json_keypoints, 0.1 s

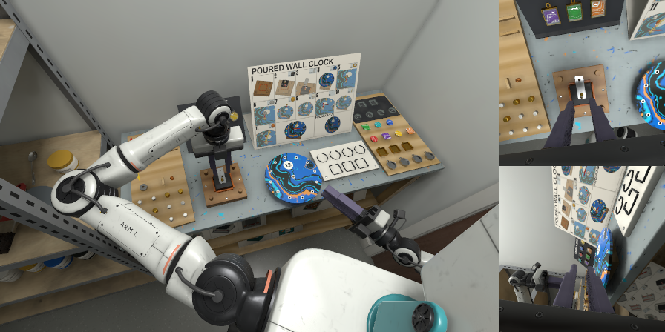R 418 66 90, 38 92 0, 0 0 -100, 20. L 353 400 116, 1 0 -100, 58 -81 0, 30. Base. Camera 23 207 744, 51 16 -85, 36 -93 4
{"right": {"points": [371.6, -44.6, 89.1, 417.5, 66.2, 109.6, 417.6, 66.3, 69.6]}, "left": {"points": [352.2, 399.8, 236.0, 367.7, 379.7, 116.1, 338.7, 420.1, 115.9]}, "base": [0.0, 0.0, 0.000]}

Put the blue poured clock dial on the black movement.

{"right": {"points": [381.3, -50.0, 65.5, 427.1, 60.9, 85.0, 427.1, 61.0, 46.8]}, "left": {"points": [354.3, 400.7, 251.6, 369.0, 380.4, 131.6, 339.8, 420.7, 131.6]}}
